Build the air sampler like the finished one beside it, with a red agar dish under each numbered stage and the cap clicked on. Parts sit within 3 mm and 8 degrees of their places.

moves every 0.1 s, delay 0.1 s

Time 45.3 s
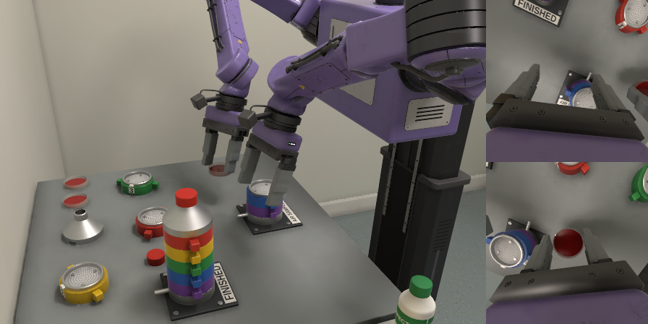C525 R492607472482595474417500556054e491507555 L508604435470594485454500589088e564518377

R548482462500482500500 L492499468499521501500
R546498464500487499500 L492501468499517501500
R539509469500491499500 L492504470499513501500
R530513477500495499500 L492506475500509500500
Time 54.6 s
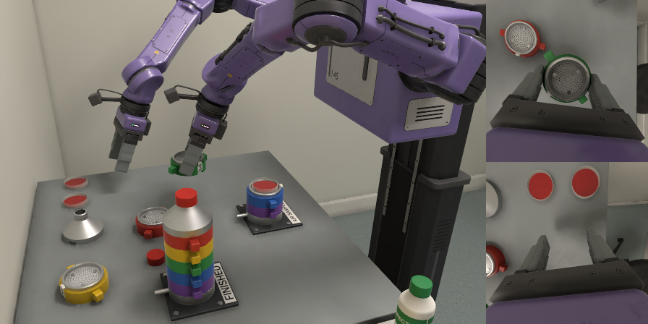C525 R422617488467593484455500589066e484527557 L473607474461592496491500600077e532515413

R457511457499496502500 L527495487500476500500
R463512463499497502500 L528496487500476500500
R472510473 L528495487500476500500
R480508481499499501500 L530496488500476499500
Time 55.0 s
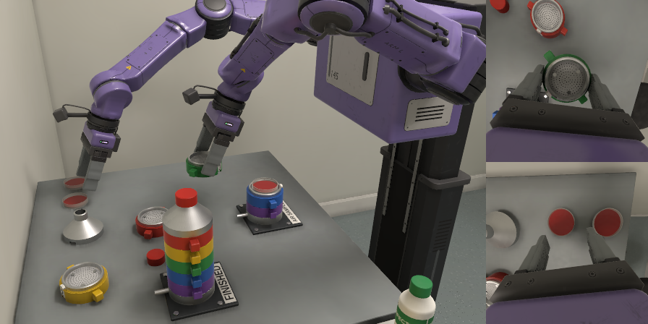C525 R409621474467592482452500588066e483540541 L482606469463592486463500593077e534511413

R489504490499499501500 L530496488500476500500
L531497488500476500500
L533498487500476500500e505491501
L534498487500476499500
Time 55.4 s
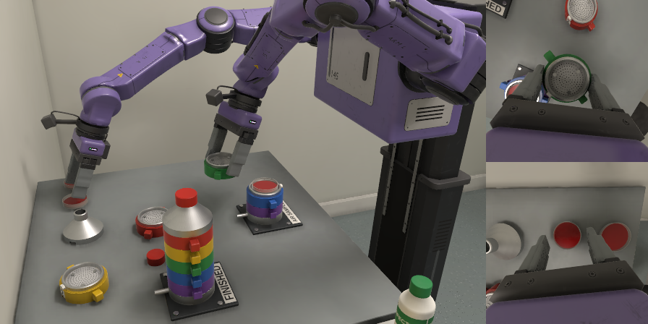C525 R407623472466592481451500587066e484545536 L493605465469592476438499578077e536509412

R500500500 L536499485500476499500
L538501485500477500500
L537502485499480500500
L533503487499483500500
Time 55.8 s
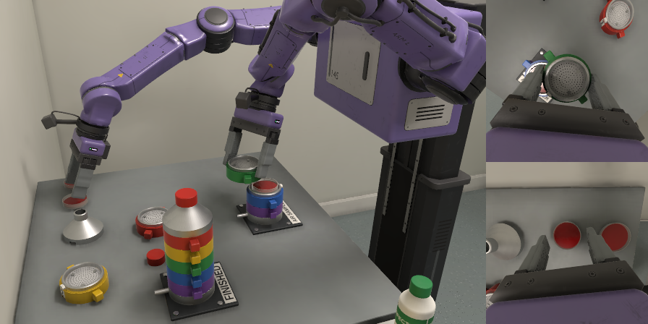C525 R407623472466592481451500587066e484545536 L506605460476592469419499559077e537507410

L526503490500487499500
L518502493500491499500
L511501496
L505500499500498500500
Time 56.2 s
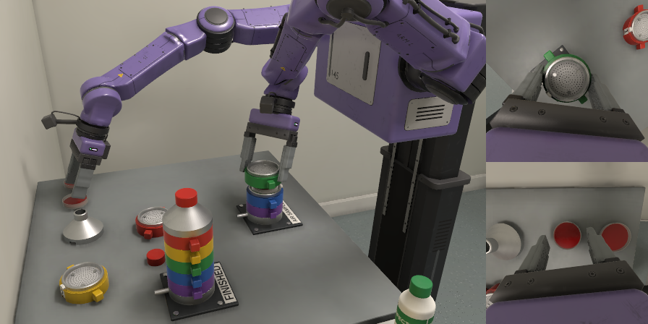C525 R407623472466592481451500587066e484545536 L513606457481592466412500548077e538507408

hold
hold
L500500500
R499500500 L500501500500500500506
R498503499 L499504500
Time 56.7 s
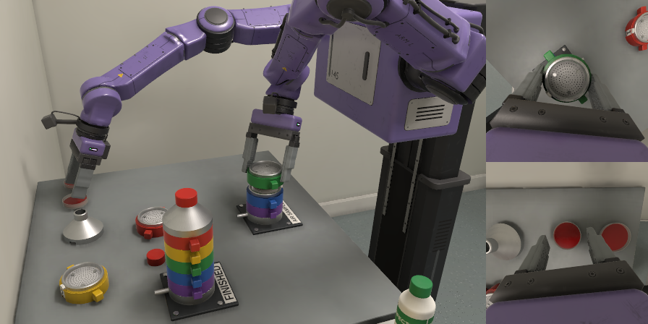C525 R407623472466592481451500587066e484545536 L513606457481592466412500547077e538507408

R496507497500500500497 L499508500
R495510496 L500511500
R494512495500500500497 L500512500
R496510496500500500497 L500511500
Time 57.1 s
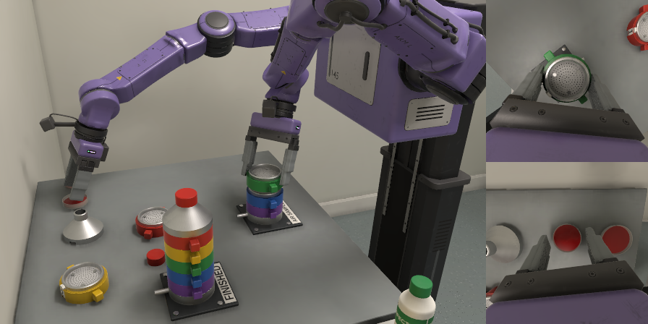C525 R405625471466592481451500587062e485549532 L513609457481592466412500547077e537509409

R497508498500500500496 L500508500
L500505500
hold
R500500500
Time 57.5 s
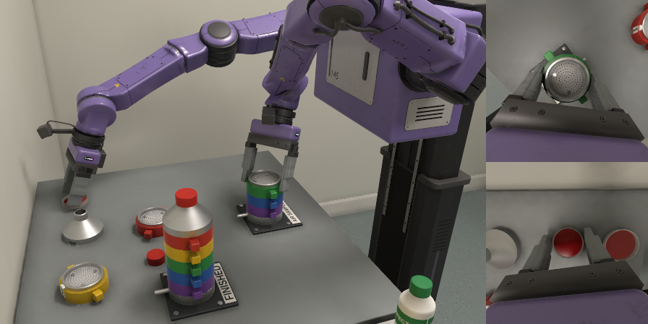C525 R404627470466592481451500587058e486552530 L513611457481592465412500547077e536510410

hold
R500501500500500500497 L501502500500500500517
R500500500
R500500500500500500497
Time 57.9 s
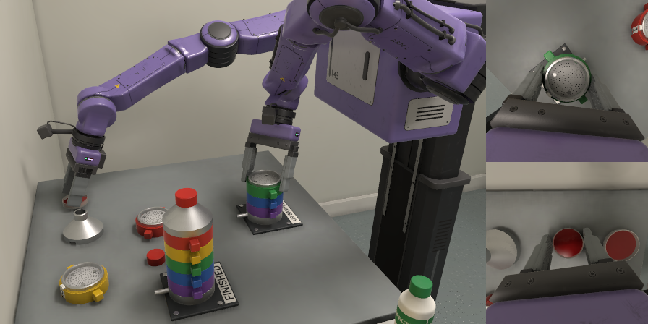C525 R404628470466592481451500587055e486552530 L513611457481592465412500547094e535510410

L500500500
R500500500500500500497
hold
R500500500500500500497
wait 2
L501493502
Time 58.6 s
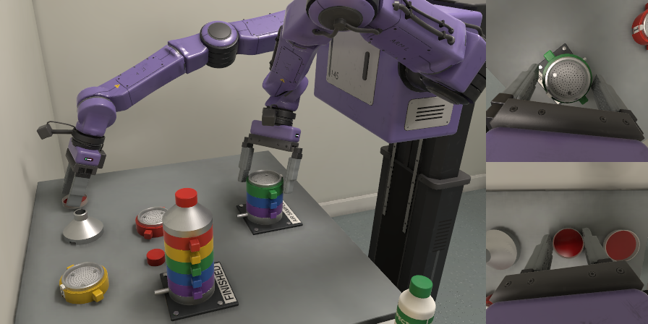C525 R404628470466592481451500587054e486552530 L513612457481592465412500547094e536510410

R501498500 L502487505
R503493500 L501478505500502500500
R506486499500499500500 L498473503500504500500
R514478498500497500500 L489472494500509500500
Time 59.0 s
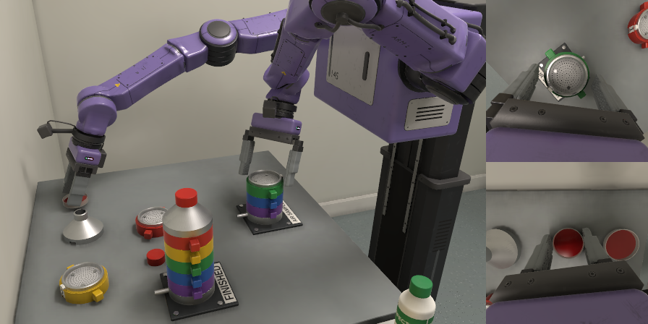C525 R405626470466592481451500587054e485550531 L513605458481592466413500549094e538507409

R524474496500495500500 L479475485500513500500
R539472494500493500500 L469480474500518500500
R552475492500491500500e498452530 L462484468500521500497
R562478492500489499500 L458486463500522500500e526497472
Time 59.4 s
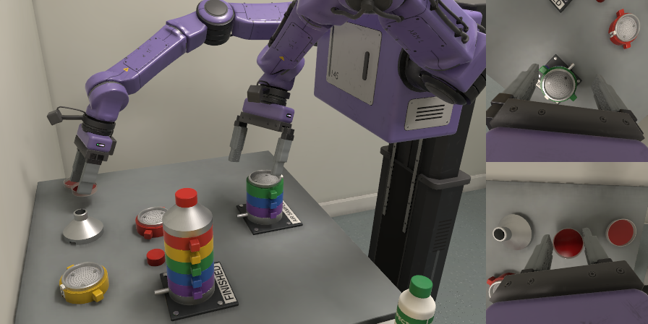C525 R416617468467592478444500583054e483536541 L504598451475592470424500565091e546504401

R566482491500488499500 L457488462500522500500
R567483491500488499500 L456489462500523501500
R568485491500488499500 L456491464499523501500
R568485491500488499500 L454493467499523501500
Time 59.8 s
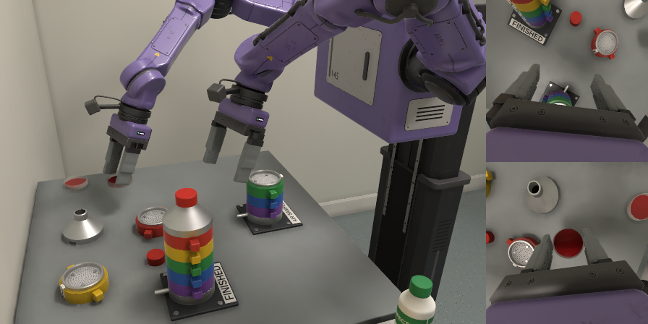C525 R438611465470592474434500575054e485522548 L489594438468592478444500583091e553505392

R568485491500488499500 L454495470499523500497
R567485490500487499500 L452498475500523500500
R567485490500487500500 L450502480500523500500
R567485490501487500500 L448506486500523501500
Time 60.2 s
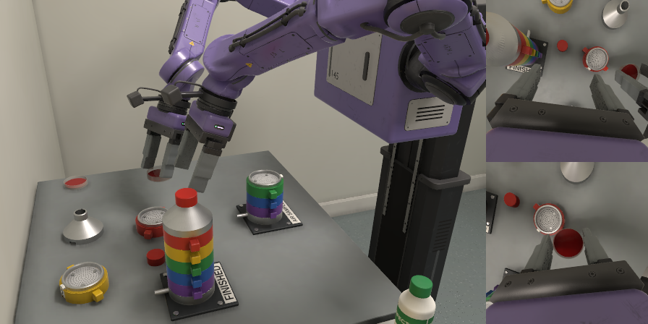C525 R461605462475592469423500564054e488514551 L473593429464592488468500595088e554510388

R568486490501488499500 L447510491500523501500
R568487490500488499500e512480492 L448514493500523501500
R568488491500488499500 L451517492500523501500
R568491491500488500500 L458521486500523501500
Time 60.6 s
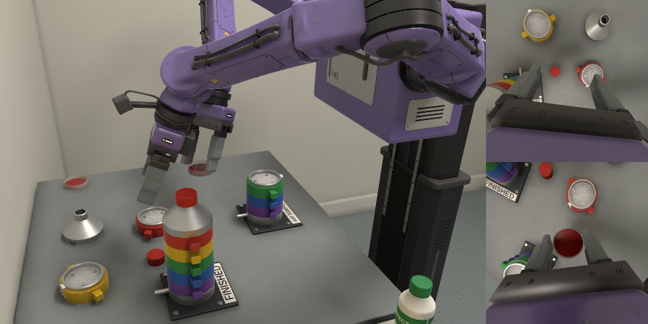C525 R484601459479592466415500553054e492507549 L455597425461592498495500600088e546518390

R567495491500489500500 L465523480500523501500
R561499491500490499500 L473527471500523500500
R552502492500491499500 L478529465500523500500
R539503495500494499500 L483530461501522500500
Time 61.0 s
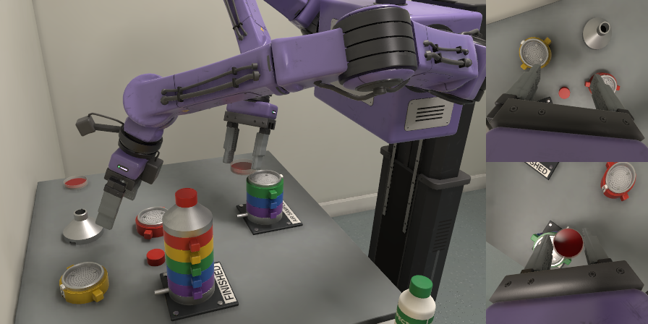C525 R506600456483592464409500542054e495503544 L444606416462592508522501597088e542529389

R527503496500496500500 L486529461501521501500
R515502498 L488526464500517501500
L490522469500514501500
R502500500500499499500 L491516477500510500500
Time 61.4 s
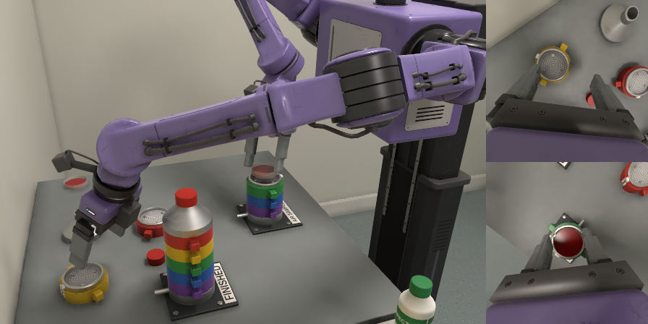C525 R513600455484592464408500539054e496503540 L440615403465592517543500590088e539541390

R500500501 L492512484500506500500
L494507491
L497503496
hold
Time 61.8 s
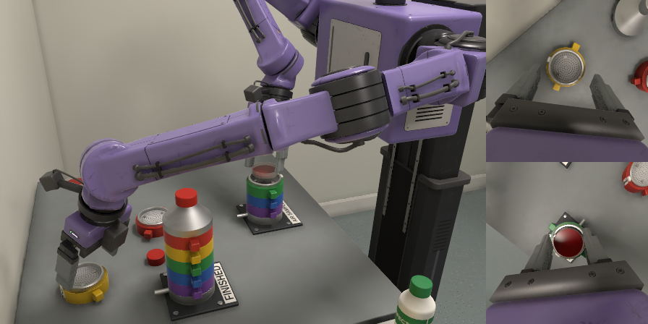C525 R512601455486592464408501538054e496503541 L437618399466592519548499588088e537545392

hold
hold
R500503500 L499504501
R500505500 L497509502
R500508500 L495515503500501500500
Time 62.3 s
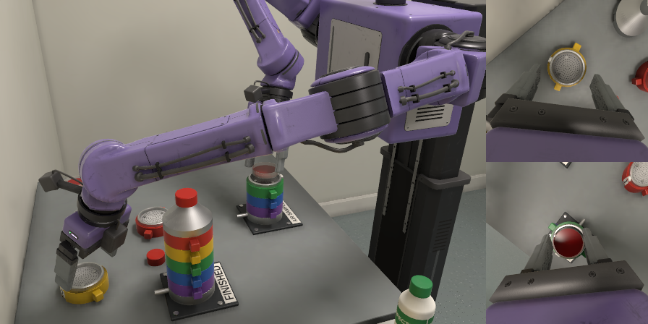C525 R513601455486592464408501538054e496503540 L437619399466592519548500588088e537546393

R500508500 L493518504500501500497
R500507500 L493519504
R500505500 L494517504500500501496
L495514503
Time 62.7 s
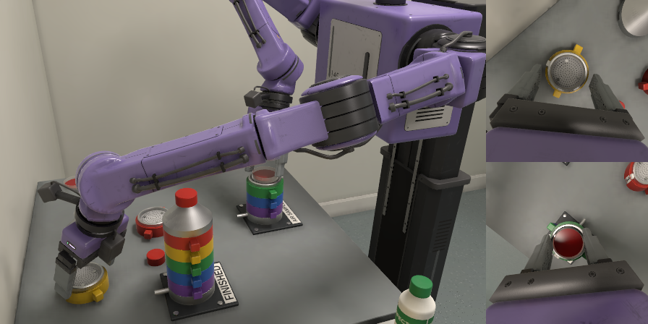C525 R513604455486592464408501538054e495505539 L435625400466592519548500588081e534551397

L496510502
L498506501
hold
hold
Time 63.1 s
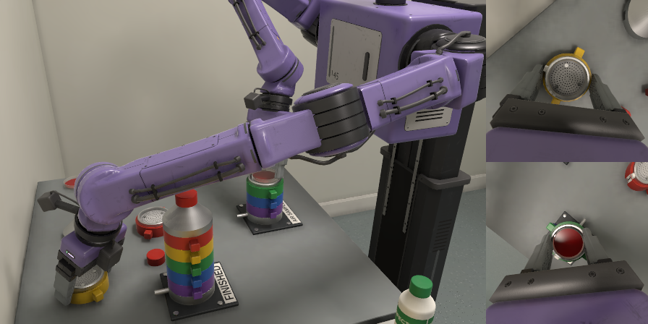C525 R513604455486592464408501538054e495505539 L434628401465592519548500588081e533553399

R500500500500500501515 L500500500499500500497
hold
L500500500500500500497
hold
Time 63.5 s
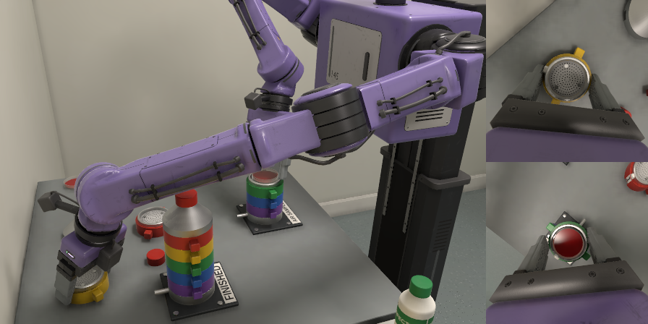C525 R512604455485592464408500538069e495504539 L434628401465592518548501588078e533553399

L500499500500500500497
hold
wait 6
R500495503 L502493502500499500493
R499489505500501500500 L503486504500497500500
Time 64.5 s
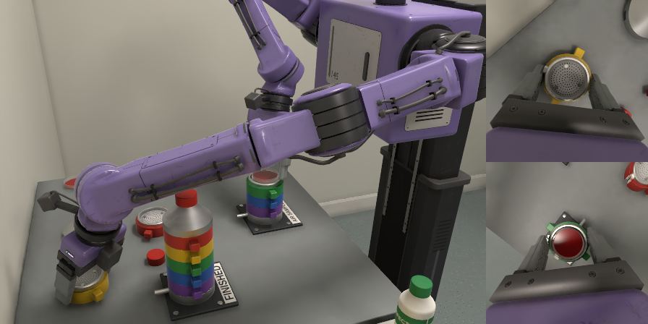C525 R512604455485592464408500538069e496504539 L434628401466592519548500588078e533552399

R489486509500503500500 L506475507500494500500
R477487513500506500500 L508468511500491500504
R460490516500508500500e498496527 L512466516500486500500
R448493519500511500500 L515470520500481500500
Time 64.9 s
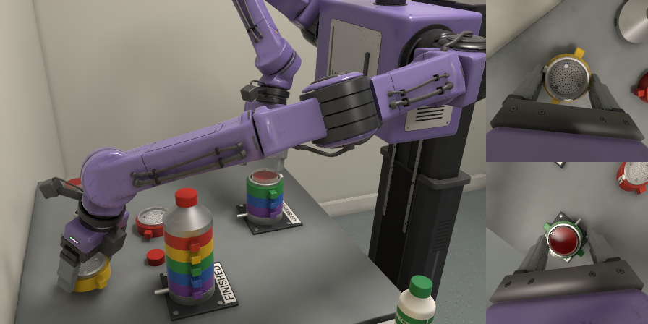C525 R508600458483592464409500542069e495502546 L436620403464592516541501591077e537543393

R440495521500512500500 L517477522501478500500
R436496522500513500497 L518482523501477500500
R435496522500513500500 L518487523501476500500
R434497521500513500500 L518489522500476499500
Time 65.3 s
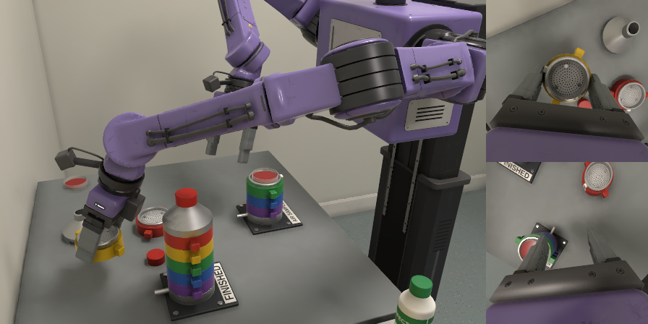C525 R487598465479592467416500554066e493504556 L441612411461592506517500599077e540532390

R434499521501514500500 L517492522500476499500e499473510
R434502522501514500500 L517493522500476499500
R435506521500514501500 L518494522500475500500
R435510521500514501500 L518494521500475500500
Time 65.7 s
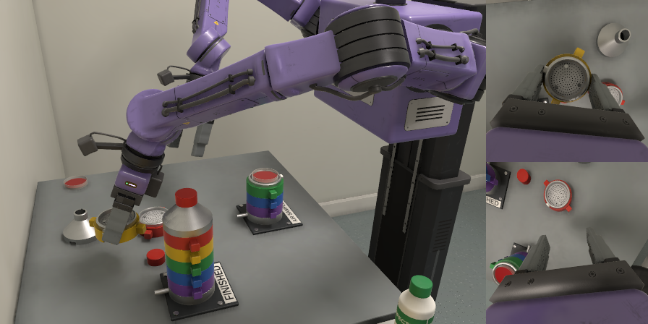C525 R465598473475592471426501567066e491508562 L447609419461592495489500599077e540524393

R436515521500514501500 L519494521500476500500
R437519521500514501500 L518494521500476500500
R439523520500513500500 L519495521500476500500
R439525520500513500500 L519495521500476500500
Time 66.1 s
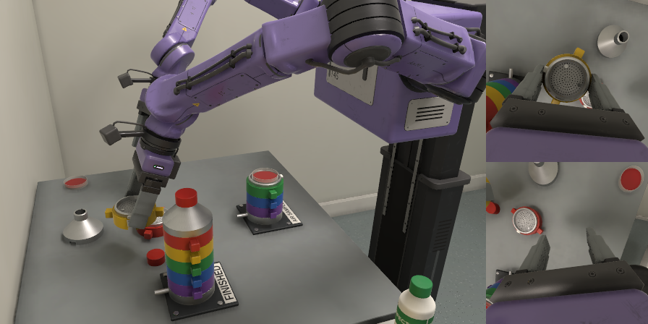C525 R443603480470592476438500578066e488515562 L454607426464592484460500592077e538518399

R440526520500513501500 L521495520500476500500
R440527519500513501500 L521494519500476500500
R441527518500513501500 L522494518500476500500
R442526517500512501500 L523494517500476500500
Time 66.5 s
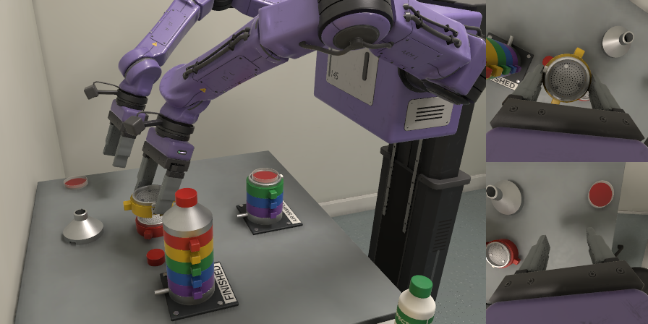C525 R422613487467592481451500587066e484526558 L461606433470592474436500577077e537514404

R447523515500510501500 L524494517500476500500
R454520513500508501500 L525494516500476500500
R465515508 L525493515500476500500
R476510505500503501500 L526493514500476499500
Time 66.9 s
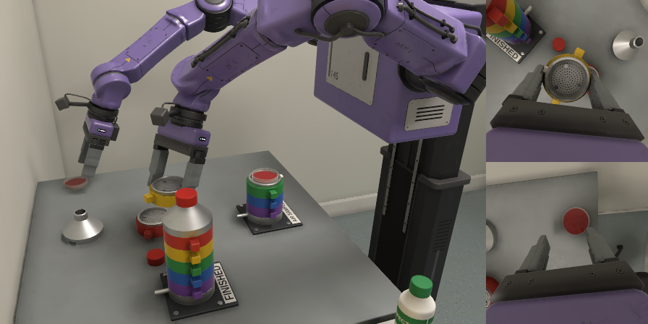C525 R404621492465592485461500592066e482539550 L469604438478592467417500555077e536511409

R487505501 L528493513501476499500
L528493512500476500500
L529493512500476500500
L530493512500476500500
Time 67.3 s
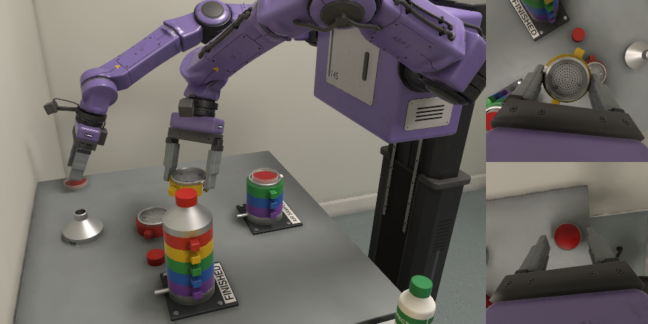C525 R399623493464592486463500593066e482542548 L478601443488592462404500529077e536509412

L530494511500476500500
L531495511500476499500e502494505
L531495512500476499500
L532495513500476500500
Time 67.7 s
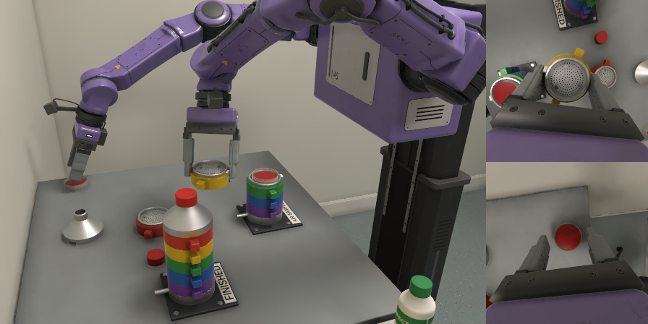C525 R399623493464592486463500593066e482542548 L489600447500592461400500501077e536507413

L533497513500476500500
L534498513500476500500
L535500514500476499500
L535501514500477499500
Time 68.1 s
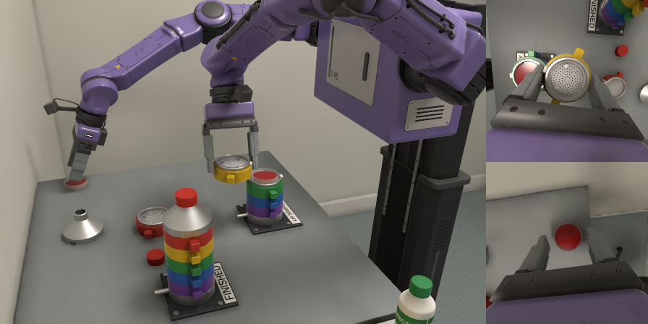C525 R399622493464592486463500593066e482542548 L500598451511592462404500472077e537507413

R500500500 L532502513500479500500
L529503512500482500500
L522502509500486500500
L516502507501490500500
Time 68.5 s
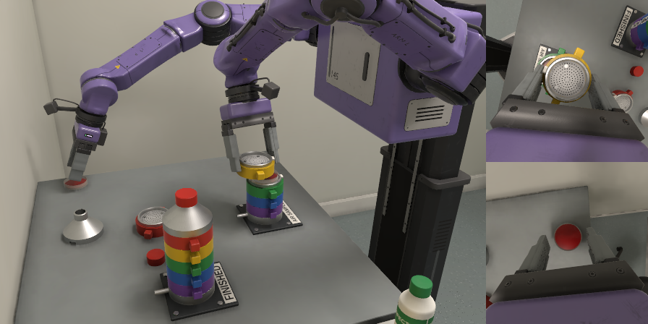C525 R399623493464592486463500593066e482542548 L511599456520592466414500450077e537508411

L509501504
hold
L501500500500499499500
L500499500
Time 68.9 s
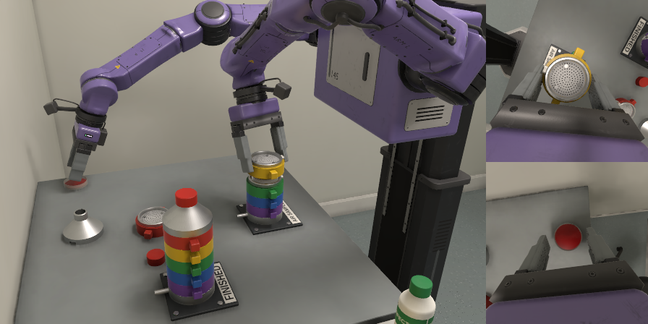C525 R399623493464592486463500593066e482542548 L514600457522592468417500444077e537509410

hold
R500500500 L500500500500500500506
R499503500 L500504500
R497507499500500500497 L500509500
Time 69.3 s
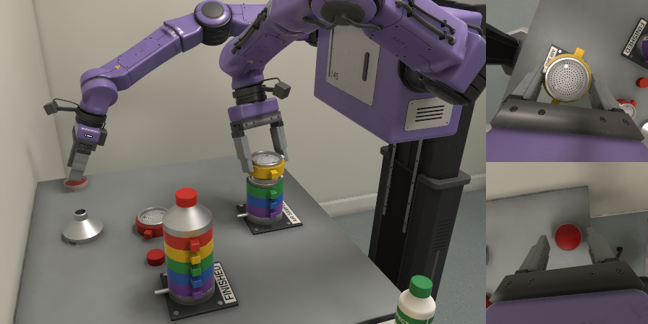C525 R399623493464592486463500593066e482542548 L514600457523592468417501444078e537509410

R496510498 L500512500
R495511498500500500497 L500512500
R496510498 L501510500
R497508499 L501508500
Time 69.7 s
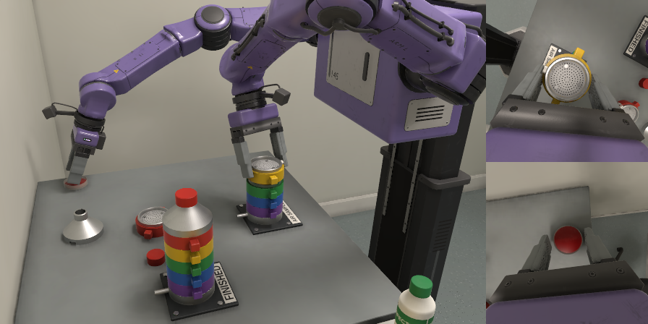C525 R398626492464592486463500593060e482546545 L514604457523592468417501444078e535511410

L500505500
hold
hold
L500501500
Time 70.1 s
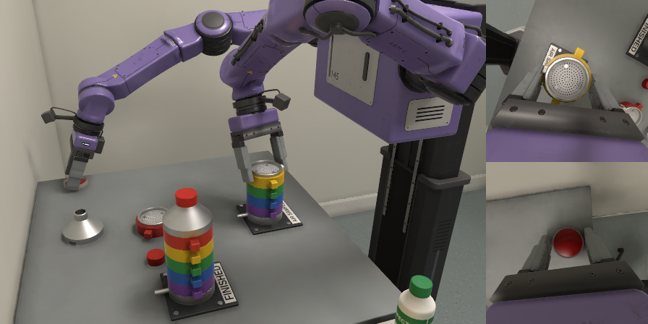C525 R397627492464592486463500593060e482548544 L514605457523592468417501444078e535512410

R499500499500500500497 L500501500500501501516
hold
R500500500500500500497
hold
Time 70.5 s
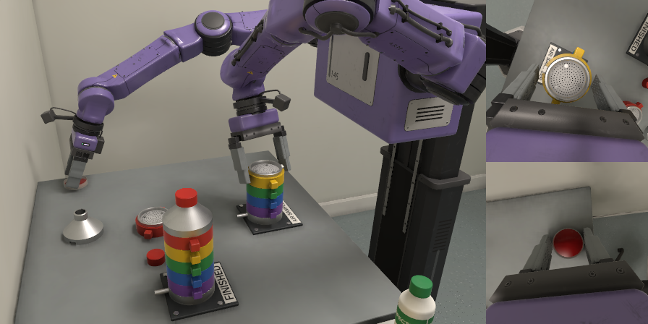C525 R397628492464592486463500593054e482548544 L514606457522592468417500444094e535512410

R501500500500500500497
R500500500
R500500500500500500497
hold
R500500500500500500497
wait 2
